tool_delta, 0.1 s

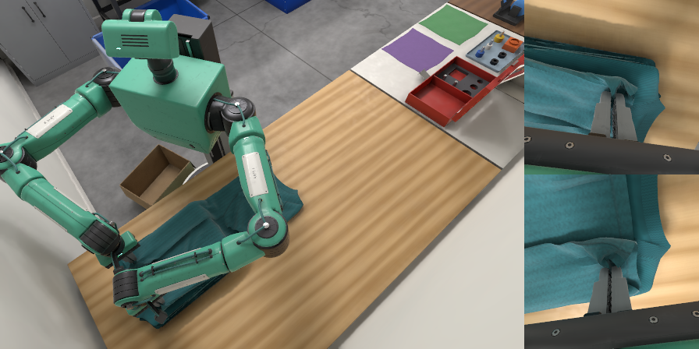R -497 989 286, -1 100 0, -77 0 -63, 2. L -381 988 153, 0 100 0, -78 0 -63, 4. Base. Camera 1900, -6 86 51, 100 7 0

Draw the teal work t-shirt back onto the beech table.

R499496486501500500498 L504496486500500500502 B500500500
